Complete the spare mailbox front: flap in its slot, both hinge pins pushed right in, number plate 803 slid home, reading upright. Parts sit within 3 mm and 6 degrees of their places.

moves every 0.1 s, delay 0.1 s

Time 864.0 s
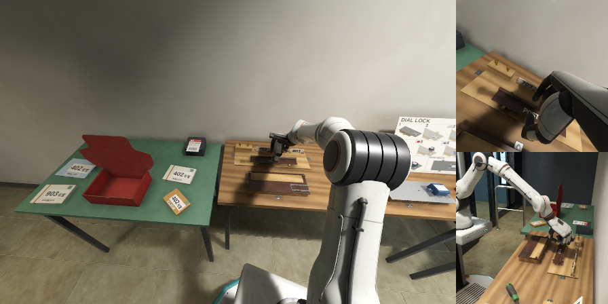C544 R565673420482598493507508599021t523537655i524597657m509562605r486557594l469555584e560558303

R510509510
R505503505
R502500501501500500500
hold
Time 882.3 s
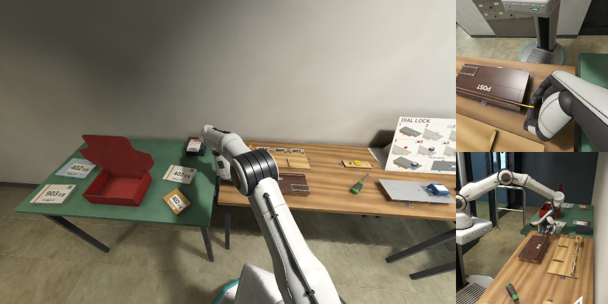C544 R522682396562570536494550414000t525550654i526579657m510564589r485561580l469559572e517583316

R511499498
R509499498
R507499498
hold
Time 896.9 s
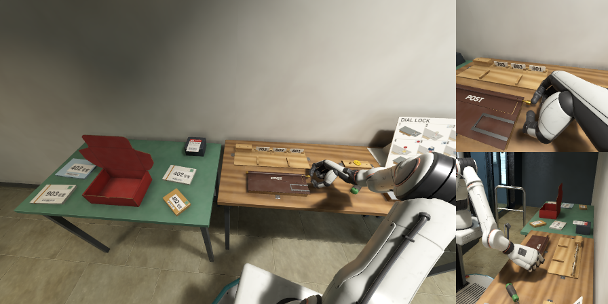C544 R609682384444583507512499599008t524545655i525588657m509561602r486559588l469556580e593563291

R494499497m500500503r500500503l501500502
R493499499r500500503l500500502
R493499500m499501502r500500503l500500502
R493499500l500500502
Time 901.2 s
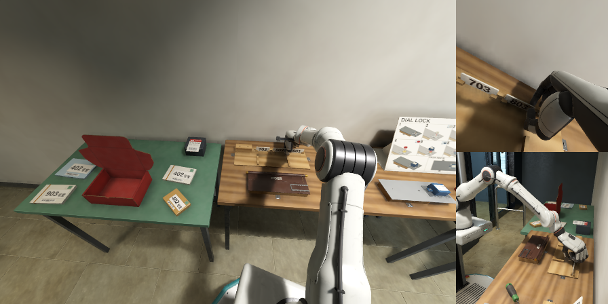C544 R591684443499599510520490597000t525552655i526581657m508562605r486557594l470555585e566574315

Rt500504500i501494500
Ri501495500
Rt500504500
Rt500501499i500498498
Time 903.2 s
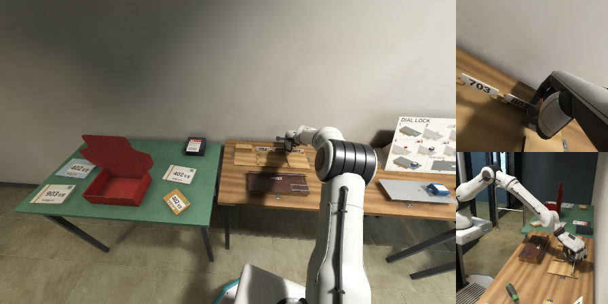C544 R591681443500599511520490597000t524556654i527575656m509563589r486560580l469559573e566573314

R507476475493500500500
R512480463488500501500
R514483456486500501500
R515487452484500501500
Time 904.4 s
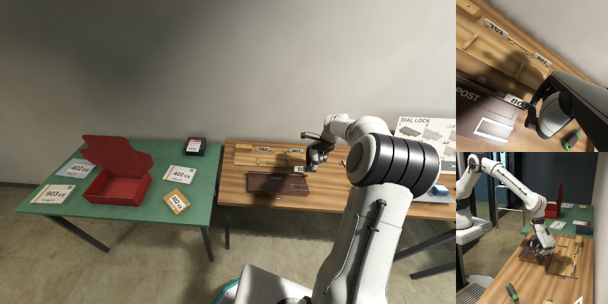C544 R608670386496588453521547586000t524556654i527575656m509563589r486560580l469559572e571558299

R507517472490499501500
R503520483
R501517491
R500510495499500500500
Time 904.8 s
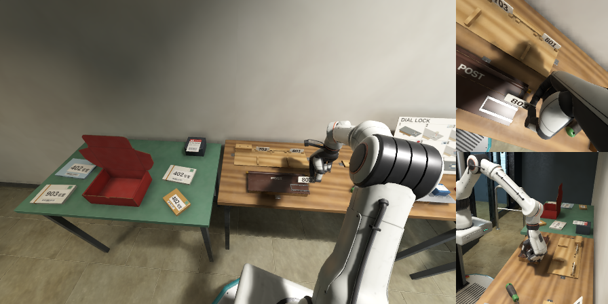C544 R609678377495584445520554581000t524556654i527575656m509563589r486560580l469559573e573559300

hold
hold
hold
R499500500t501505498i501496498
R498501501500500499500t500500499i500499500
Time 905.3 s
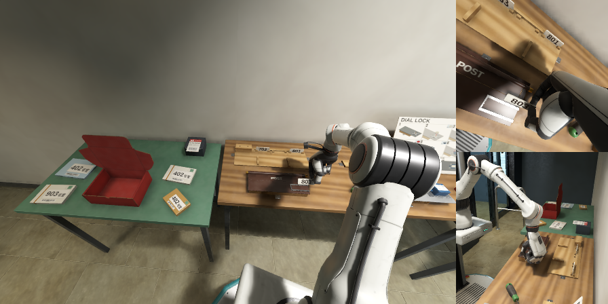C544 R609679377495583445520555581000t524556654i527575656m509563589r486560580l469559573e573560301

R498502502t500499500i500501500
R499503502t500498500i500502500
R500502500503499500500t501498500i500502499
R499501498505499500500t501497500i500503500
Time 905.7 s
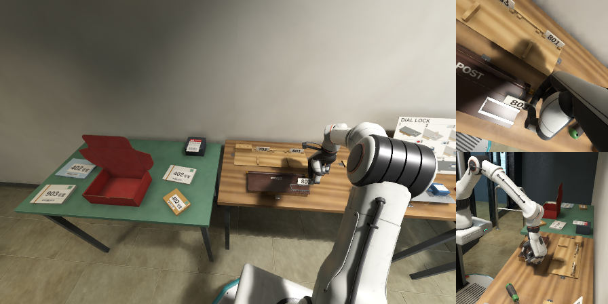C544 R609680378496583445520555581000t524553654i526577657m509563589r486560580l469559573e573560301

R499499497506500499500t500491501i498510500m500499506r500500504l501498503
R499500497507500499500t500487500i498515500m500498510r500498505l501496505
R500500497510499500500t499484501i498517500m500499512r500496506l501498507
R500500496514498500500t499490500m500500509r500498507l500499504
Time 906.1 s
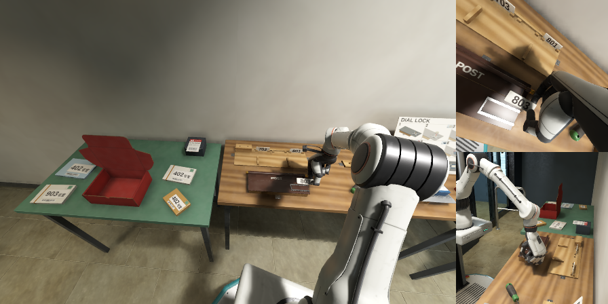C544 R609681378497588453520547586012t524542655i525590656m509561597r486558584l469556577e572556296

R500499496518498499500m500500506r500500506l500500503
R499499496519498499500m500500503r500501505l501500502
R500500496516499499500m500500502r500500503l501500502
R501501497512499499500r500500503l501500502
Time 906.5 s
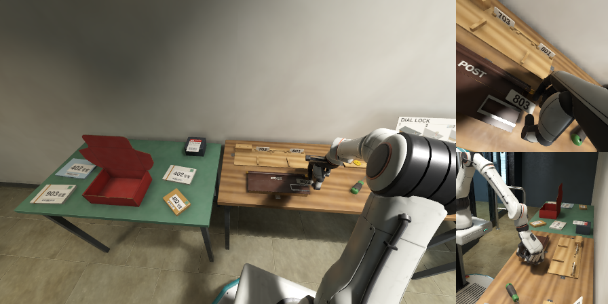C544 R609681378499597476517524596024t523535655i524598657m509561605r486557592l469556581e570549287

R500501498510499500500l500500503
R500501499509499500500
R500501498509499500500
R500500498509500500500
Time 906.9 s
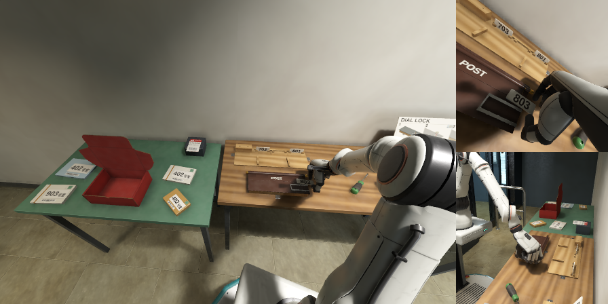C544 R609682379501600490515509598024t523535655i524598657m509562605r486557594l469556584e570547284

R500500499508500500500
R500501499507499500500
R500501499507499500500
R500500499507499500500
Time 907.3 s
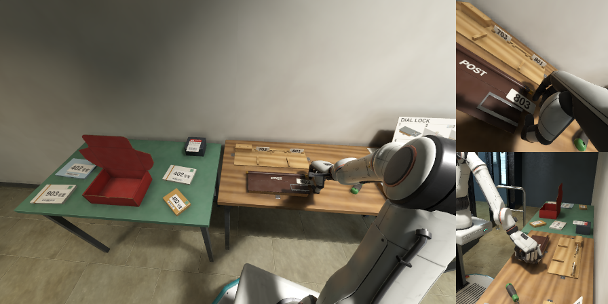C544 R609683379501600502514498599024t523535655i524598657m509562605r486557594l469556584e571546282

R500500500507500499500
R501500500
hold
hold
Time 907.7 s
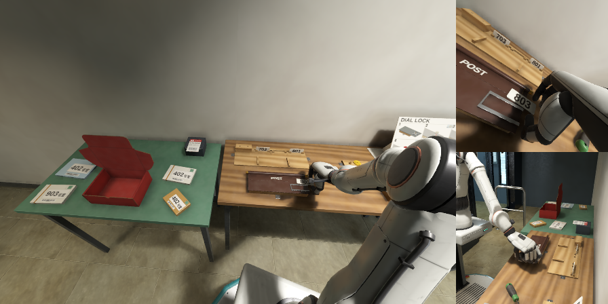C544 R609683380502600509514491599024t523535655i524598657m509562605r486557594l469556584e572546282

hold
hold
hold
R499497497501501500500t501507500i500494500
R499494496501502500500t501512500i501489500
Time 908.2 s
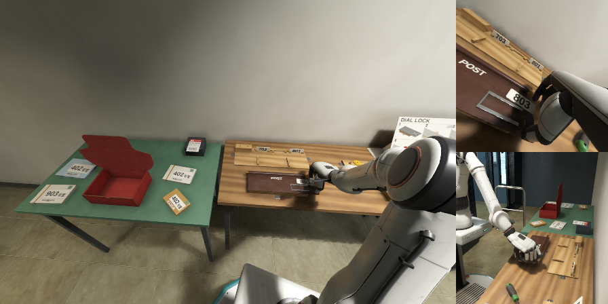C544 R609683380502600509515490598022t524536655i524597657m509562605r486557594l469556584e571546281

R499493496t500502499i500498499m500500499r500500499
R499495498500501500500t500498500i500499500m500501500r500500499
R499498499i500498499
Rt500501499i501494499m500500497r500500497l501500497
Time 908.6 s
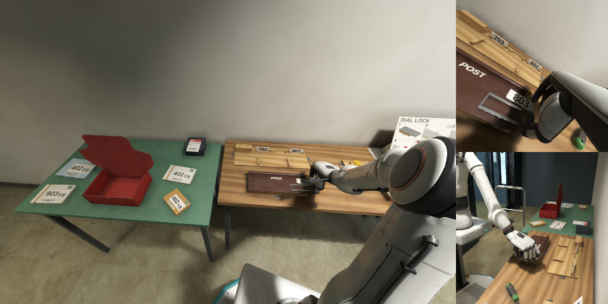C544 R609681379502600510516490598016t524539655i524591656m509562605r486557593l469556584e570545280

R500499499t500504500i500496500m500500501r500500501l501500500
Rt500506500i500497501r500500501
hold
Rt500499500i500499500
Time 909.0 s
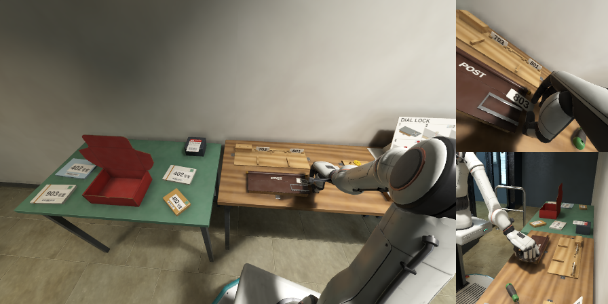C544 R609681379502600510516490598010t524544655i525588657m509562606r486557594l470556584e570545280

Rt501500499i501497498m500500498r500500499l500500499
Rt501502498i501495497m500499495r500500496l500500496
Rl501501496
Rt500505499i501495499m500500495r500500496l501501496
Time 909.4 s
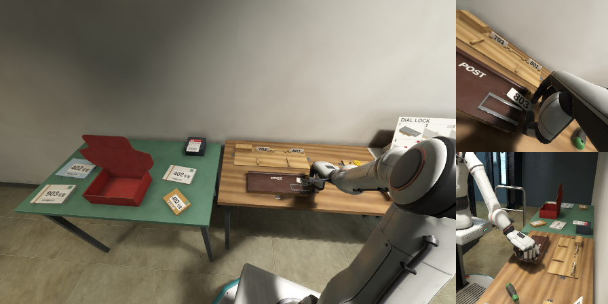C544 R609681379502600510516490598010t525543654i525587656m509561601r486557590l470556581e570545280

Rm500500495r500500496l501501497
Rm500500496r500500496l500501497
Rm500500496r500501496l500501497
Rm500500496r500501496l500501497
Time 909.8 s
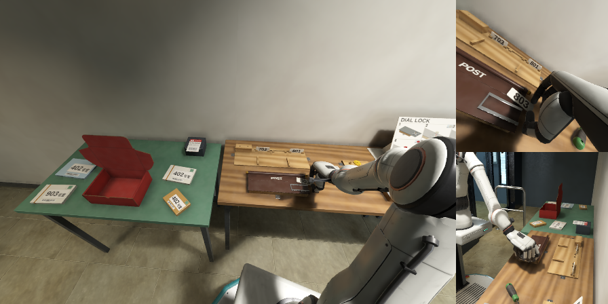C544 R609681379502600510516490598010t525543655i525587657m509561596r486557585l470558577e570545280

R499500499m500500496r500501496l500501497
Ri500495497m500501496r499501496l500501497
hold
Rm500502498r499502498l500501498
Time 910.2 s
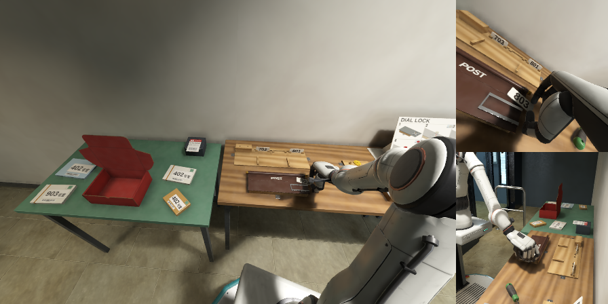C544 R609681379502600510516490598010t525543655i525587657m509562591r486558581l469559573e570545280

R502497499
R506492498
R510491498500497500500m500501499r500502499
R510493497500493499500
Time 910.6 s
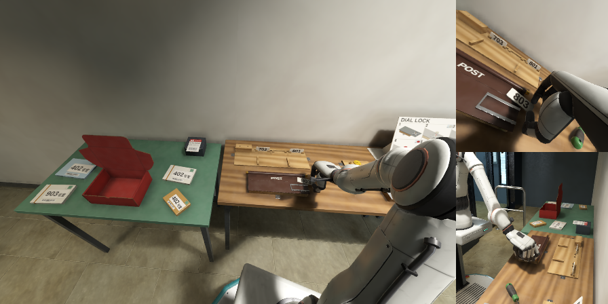C544 R611679379502600510515490598011t525543655i525587657m509564589r486560579l469560572e571545279

R509497496499490499500
R509499496499488499500
R508500496499488500500
R508499496499489500500
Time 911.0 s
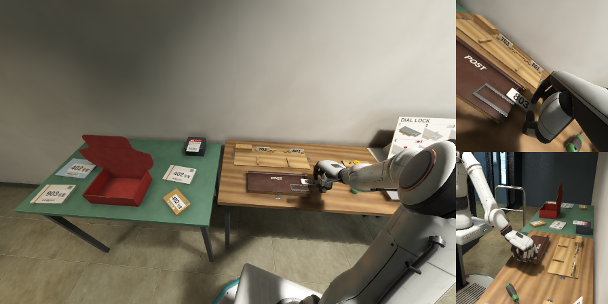C544 R615679377502600508498492600011t525543655i525587657m509564589r486561579l469560572e575546279

R508499496499489500500
R509499495499488500500
R508499495499489500500
R507499496499490500500
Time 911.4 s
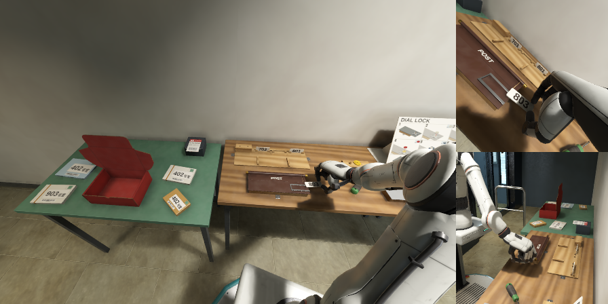C544 R618679375501600507481493598011t525543655i525587657m509564589r486561579l469560572e579548280

R505499497499492500500
R504499498500494500500
R502500498500497500500
R501499499500499500500
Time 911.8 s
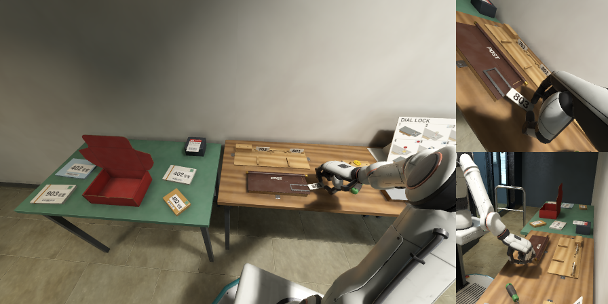C544 R620679375501600506472494596011t525543655i525587657m509564589r486561579l469560572e581550281

hold
hold
hold
R499503500500496500500
R499505500500492500500
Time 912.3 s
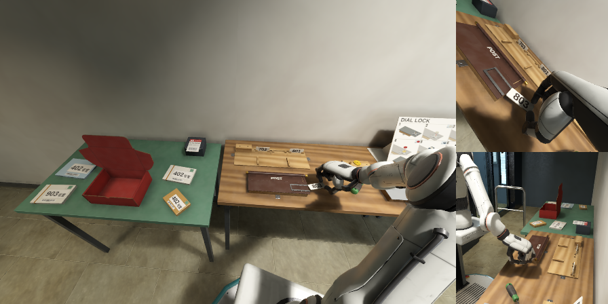C544 R620679375501600506471494595011t525543655i525587657m509564589r486561579l469560572e582551282

R500506500500494500500
R500505500
R500503502
R500500504501501500500
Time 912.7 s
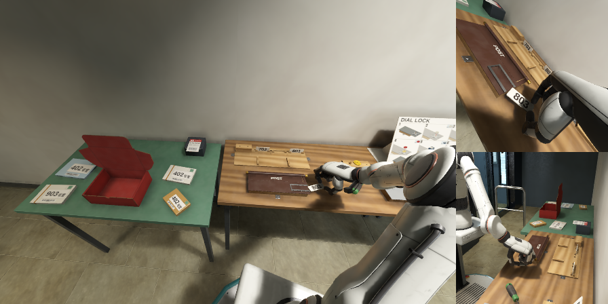C544 R620681375501600506464494593011t525543655i525587657m509564589r486561579l469560572e584553284

R500499500502506500500
R499499493503512500500
R499500488503515500500t499504498i501496498m500499501r500500501l501499501
R499499488502516500500
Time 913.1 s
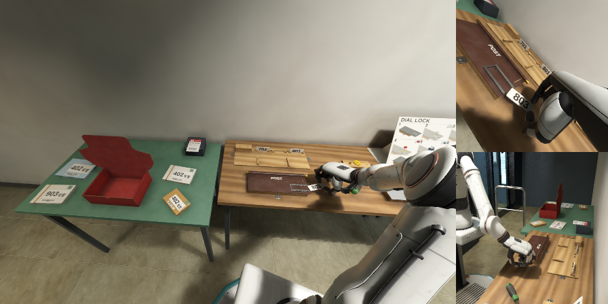C544 R620682375501600509475491597012t525543655i525587657m509564589r486561579l469560572e582550281

R498499489501516500500m500499503r500499502l501499502
R497499489500515499500
R495499492499509499500
R492498497
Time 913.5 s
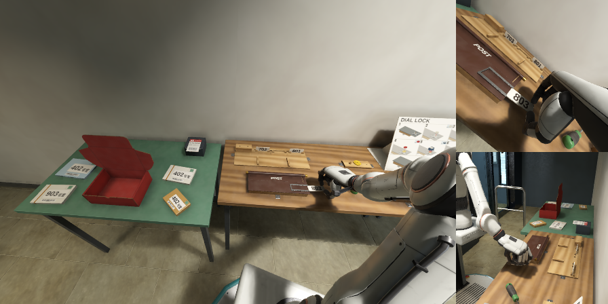C544 R620682370503599510497490599011t524543654i525587657m509563592r486560581l469559574e577546277

R485498500498500500500
R478498501497499500500
R472498501i501495498m500500499r500501499
R471499501
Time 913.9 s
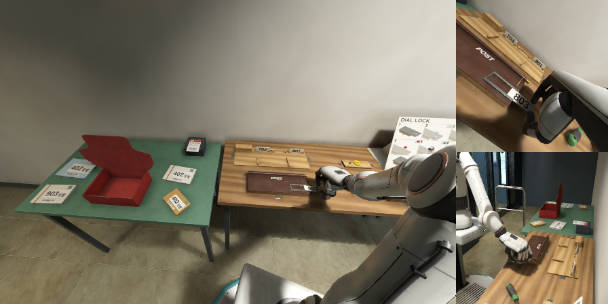C544 R613681370503600507498493600011t524543654i525587657m509563592r486560581l469559574e572544276

R480499500m500501498r499501498l500501499
hold
hold
hold
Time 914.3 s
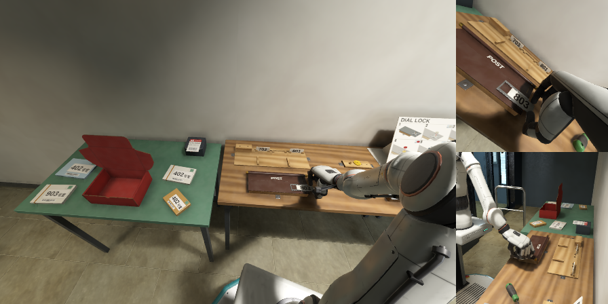C544 R606681371503600507498493600011t524543654i525587657m509564590r485561580l469560573e570543276

Rt500502499i500498499
R502499499t500501500i500499500
R505500499t500499500i500501500
R507500499t500498500i500502500
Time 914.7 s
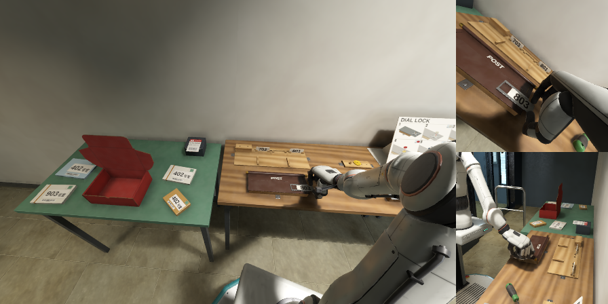C544 R607681371503600507498493600012t524543654i525587657m509564590r485561580l469560573e571543276

R511501498t500497500i500503500
R515501496t500496500i500505500m500499502r500499501l500499501
R511502490t500498500i499505500m500499507r501497504l501497504
R504503483i499503500m500499508r500499504l502496506
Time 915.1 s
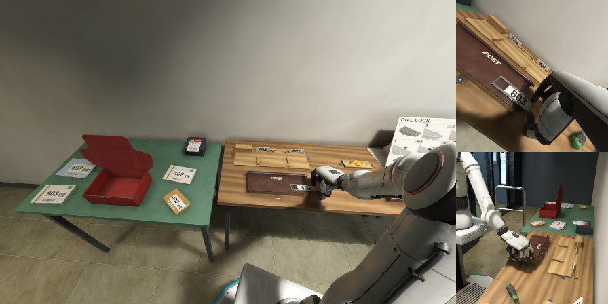C544 R612682370503600507498493600017t524539654i525592657m509563591r485560581l468559573e573544276

R498503484t500501500m500500509r500498509l501499505
R494501490m500499508l501499504
R489501495m500499506r500500505
R485500499r500500503l500500502
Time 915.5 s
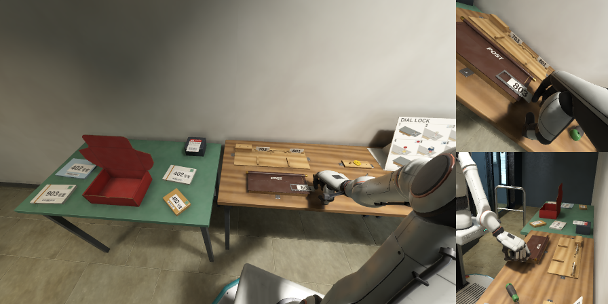C544 R611683364503600507498493600017t524540654i524593657m509562603r486558590l469556580e572543274

R484499500r500500503l500500502
R487499500m500500501l501500503
R491500500
R494500500r500499501l501500502
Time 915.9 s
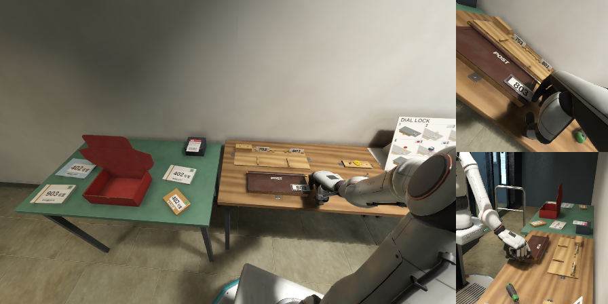C544 R605683364503600507498493600017t524540654i524594657m509561605r486558593l470555583e570542274

hold
R499499499
hold
hold
R507493498t499494500i499506499
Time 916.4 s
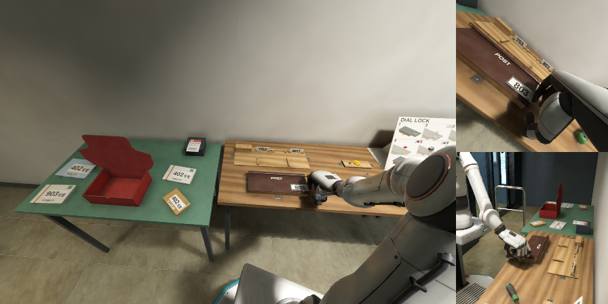C544 R604683365503600507498493600017t524540654i524594657m509561605r486557594l470555584e569542274

R515484496t498489506i498513505
R517471492t495486514i497517516
R514462489t498486519i498515520
R511460489t502483515i500510513
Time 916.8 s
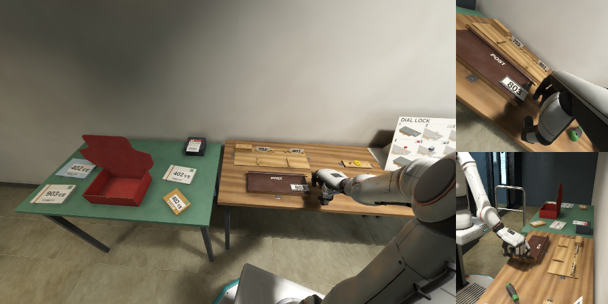C544 R610674362503600507498493600038t521526665i521611669m509562605r486557594l470555584e567539267

R509463489t501487508i500509505
R507469491t500493502i500506501
R506475493t499497500
R504483495
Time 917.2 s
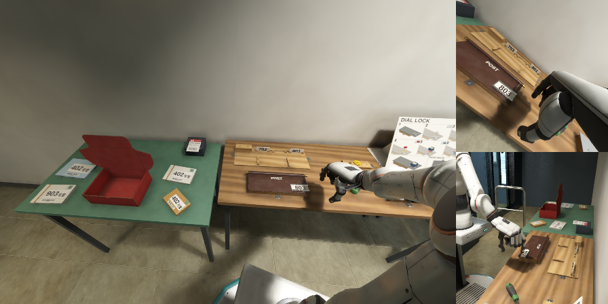C544 R613660359503600508498493600058t521512677i521622678m509562605r486557594l470555584e561536259

R503488496t500499500
R502493498
hold
hold
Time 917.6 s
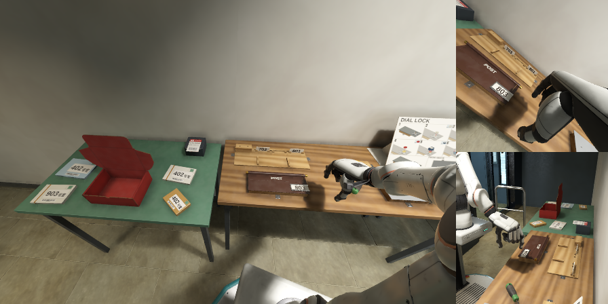C544 R614655357503600507498493600060t521511677i521622678m509562605r486557594l470555584e560536257

hold
hold
hold
hold
